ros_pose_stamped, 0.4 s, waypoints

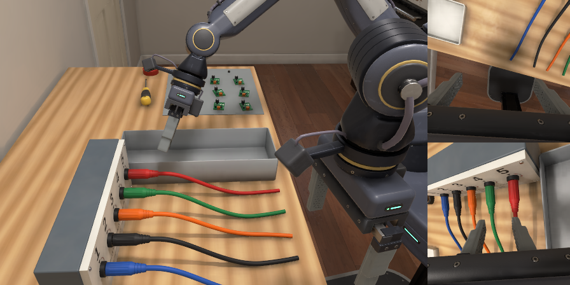R 613 -200 157, 44 37 -82, -16 -86 -48, 40. L 438 163 245, 0 0 -100, 0 -100 0, 110. Camera 660 405 591, -20 -79 -58, -97 23 1
right_pose: {position: {x: 0.6127, y: -0.2005, z: 0.1574}, orientation: {x: -0.943, y: 0.135, z: -0.201, w: 0.227}}
right_gripper: {position: 0.0397}
left_pose: {position: {x: 0.4379, y: 0.1626, z: 0.2452}, orientation: {x: -1.000, y: 0.000, z: 0.001, w: 0.001}}
left_gripper: {position: 0.1100}

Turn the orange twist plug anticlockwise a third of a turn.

right_pose: {position: {x: 0.6598, y: -0.1390, z: 0.1305}, orientation: {x: -0.905, y: 0.173, z: -0.259, w: 0.289}}
left_pose: {position: {x: 0.4371, y: 0.1626, z: 0.2456}, orientation: {x: -1.000, y: 0.000, z: 0.001, w: 0.000}}
